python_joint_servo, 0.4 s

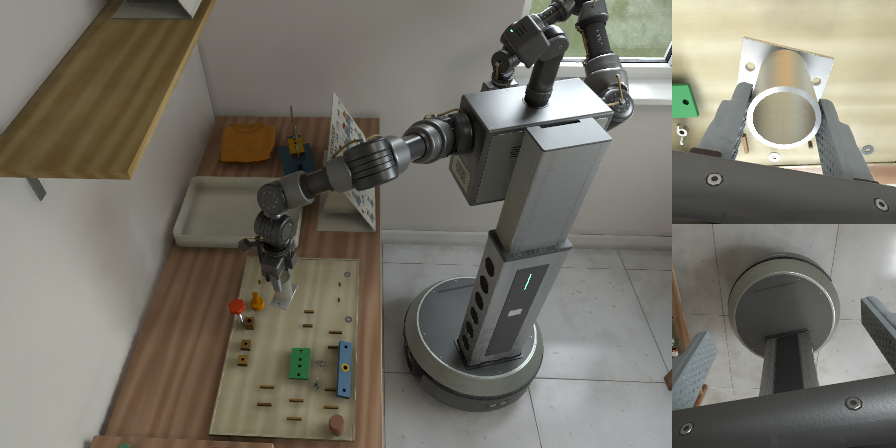R joints 123 11 -110 130 -59 17 -153, 377 -86 995, 0 0 -100, 0 -100 0, 110. L joints 56 143 -103 88 -55 27 -80, -136 742 955, 0 1 -100, 85 -52 -1, 47. Torso joints 699. Base. Camera -987 758 2063, 67 -13 -73, -22 -98 -2
right.servo_j([2.149, 0.192, -1.920, 2.262, -1.037, 0.298, -2.663])
right.gripper.move(0.110)
left.servo_j([0.972, 2.488, -1.803, 1.543, -0.951, 0.470, -1.394])
left.gripper.move(0.047)
torso.move(0.699)
base.move(0.000, 0.000, 0.000)

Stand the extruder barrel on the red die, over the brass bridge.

right.servo_j([2.149, 0.194, -1.919, 2.262, -1.037, 0.299, -2.664])
left.servo_j([0.880, 2.505, -1.524, 1.770, -1.059, 0.450, -1.078])
left.gripper.move(0.043)
